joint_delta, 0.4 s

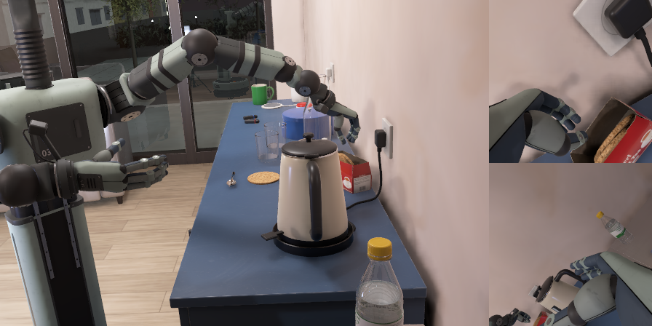R joints 118 37 37 90 -40 -15 39, 582 -37 1149, -20 97 15, 94 23 -24, 81, tips 13 -10 103, 18 89 104, 3 90 105, -11 90 102. L joints 123 16 -53 72 -16 -17 41, 522 635 993, 3 7 -100, -45 -89 -7, 12, tips 13 -27 104, 17 -52 105, 4 -51 105, -10 -52 102. Torso joints 711. Camera 1321 -443 1390, -72 62 -32, 67 74 -8

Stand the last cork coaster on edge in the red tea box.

R500500500501500500500500 L511502499501495490500506t500504500i500496500m500495500r500496501
